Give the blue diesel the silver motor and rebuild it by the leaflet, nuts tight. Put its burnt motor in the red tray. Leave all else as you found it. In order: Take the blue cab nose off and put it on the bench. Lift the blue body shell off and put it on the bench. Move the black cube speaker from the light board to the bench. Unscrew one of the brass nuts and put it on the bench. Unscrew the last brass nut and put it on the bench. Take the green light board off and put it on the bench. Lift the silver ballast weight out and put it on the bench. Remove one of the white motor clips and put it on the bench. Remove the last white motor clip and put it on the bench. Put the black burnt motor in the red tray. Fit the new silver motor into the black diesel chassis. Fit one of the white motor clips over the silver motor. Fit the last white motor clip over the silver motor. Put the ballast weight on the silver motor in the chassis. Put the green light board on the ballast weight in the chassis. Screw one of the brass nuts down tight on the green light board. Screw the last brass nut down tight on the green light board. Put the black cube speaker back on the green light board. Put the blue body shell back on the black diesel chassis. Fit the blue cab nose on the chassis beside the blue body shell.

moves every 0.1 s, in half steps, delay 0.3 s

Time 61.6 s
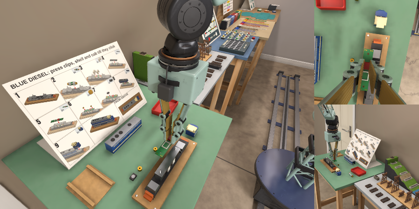C539 R510602342500600499584500446013e598440361

R502552565
R501550545
R501542525
R500522508
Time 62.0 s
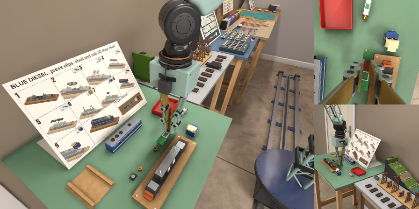C539 R511611359501600499584499446013e594443372

hold
hold
hold
R500508500
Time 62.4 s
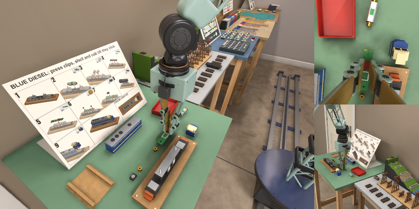C539 R511618364500600500584499446013e591448375

R502514500
R500514500
R500508500
R500504500
